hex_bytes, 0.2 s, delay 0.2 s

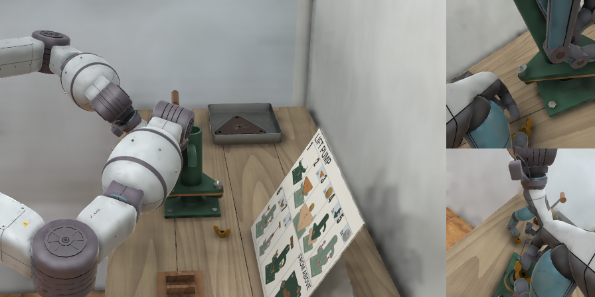R -126 863 1624, 8 100 5, -14 -4 99, 6, tips 24 37 133, 27 73 135, 9 55 79. L -154 927 1781, 3 100 1, -97 3 -23, 15, tips 24 -34 133, 26 -83 136, 9 -54 93. Base. Camera 944, 0 43 90, 100 -1 0

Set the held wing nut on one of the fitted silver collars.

81A75D7288037FF81BDC48007DC8007F88457FA8007ED86280180182B800800800E13800800800800800800800800800800800800
